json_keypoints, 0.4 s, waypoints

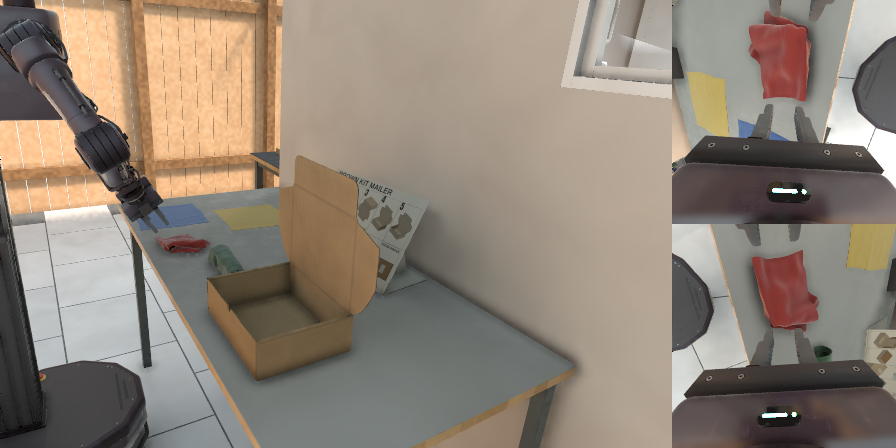R 346 -69 900, 50 16 -85, 86 2 51, 30. L 343 53 900, 51 -11 -85, -86 -4 -51, 30. Base. Camera 137 -1573 1461, 46 82 -34, 88 -47 6
{"right": {"points": [285.8, -87.4, 1001.9, 325.0, -69.2, 887.2, 367.8, -68.1, 912.8]}, "left": {"points": [281.3, 66.6, 1002.1, 321.4, 52.5, 887.1, 364.6, 54.5, 912.9]}, "base": [0.0, 0.0, 0.000]}

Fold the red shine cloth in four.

{"right": {"points": [346.4, -100.5, 1027.7, 362.8, -83.5, 907.1, 412.3, -82.0, 925.7]}, "left": {"points": [341.2, 85.1, 1028.0, 358.4, 70.0, 907.2, 408.4, 71.8, 925.8]}, "base": [0.1, 0.1, 0.000]}
